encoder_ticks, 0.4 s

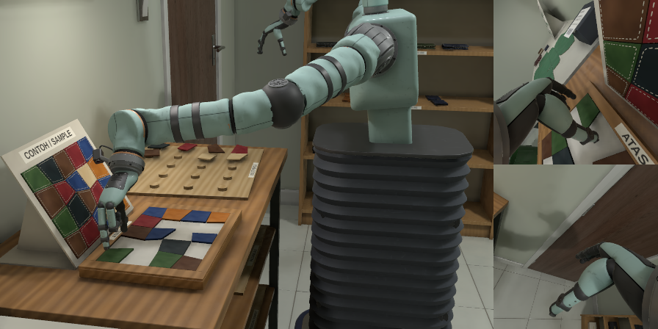R joints 32 142 -25 140 102 -51 90, 361 -375 275, 0 0 -100, 91 -42 0, 81, tips 13 -10 103, 18 89 104, 3 90 105. L joints 46 67 -37 53 67 -97 115, 496 665 55, -5 4 -100, 1 -100 -4, 46, tips 13 1 105, 13 -80 106, 5 -37 62. Torso joints 250. Base. Camera 88 1537 486, 18 -94 -30, -98 -18 0
2409,3660,1761,3637,3210,1467,3075,81,13,-10,103,18,89,104,3,90,105,2571,2812,1630,2651,2808,946,3360,46,13,1,105,13,-80,106,5,-37,62,250,0,0,2048

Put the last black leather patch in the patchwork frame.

2408,3659,1762,3636,3210,1466,3075,81,13,-10,103,18,89,104,3,90,105,2542,2841,1623,2921,2858,857,3435,46,13,1,105,13,-80,106,5,-37,62,250,0,0,2048
